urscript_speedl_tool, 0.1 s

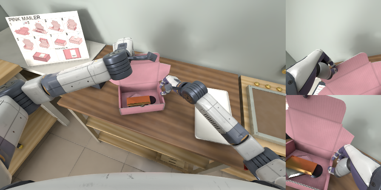R 100 566 441, -41 90 16, -5 -19 98, 13, tips 15 27 125, 15 66 125, 6 44 74, -10 40 66, -21 39 60. L -49 383 491, 11 86 50, 12 49 -86, 0, tips 16 -39 124, 17 -51 125, 7 -44 66, -10 -41 58, -21 -40 53. Base. Head 0 55. Camera 657, 0 81 58, 100 0 0

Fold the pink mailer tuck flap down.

speedl(in_tool([0.000, 0.000, 0.000, 0.00, 0.00, 0.00]), a=5) # right
rq_move(208) # right
set_thumb([0.000, 0.000, 0.000]) # right
set_index([0.000, 0.000, 0.000]) # right
set_middle([0.000, 0.000, 0.000]) # right
set_ring([0.000, 0.000, 0.000]) # right
set_little([0.000, 0.000, 0.000]) # right
speedl(in_tool([0.000, 0.043, -0.006, 1.01, 0.00, 0.18]), a=5) # left
rq_move(254) # left
set_thumb([0.000, 0.000, 0.000]) # left
set_index([0.000, 0.000, 0.000]) # left
set_middle([0.000, 0.000, 0.000]) # left
set_ring([0.000, 0.000, 0.000]) # left
set_little([0.000, 0.000, 0.000]) # left
set_base([0.000, 0.000, 0.00])
set_head([0.00, 0.00])
